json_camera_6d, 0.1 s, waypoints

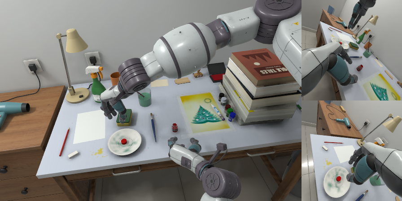R -136 64 807, 8 77 64, -78 -36 52, 36, tips 21 30 153, 34 86 154, 9 86 154. L 132 161 812, 18 -25 95, 98 4 -18, 29, tips 22 -24 153, 22 -92 155, 9 -55 92. Camera 713, -8 -77 -63
{"right": {"position": [-0.136, 0.064, 0.807], "rotation": [-0.626, 0.532, -0.569, -0.776, -0.355, 0.521], "gripper": 0.036, "thumb": [0.021, 0.030, 0.153], "index": [0.034, 0.086, 0.154], "middle": [0.009, 0.086, 0.154]}, "left": {"position": [0.132, 0.161, 0.812], "rotation": [-0.009, -0.969, -0.249, 0.983, 0.037, -0.181], "gripper": 0.029, "thumb": [0.022, -0.024, 0.153], "index": [0.022, -0.092, 0.155], "middle": [0.009, -0.055, 0.092]}}

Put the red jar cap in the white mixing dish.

{"done": true}
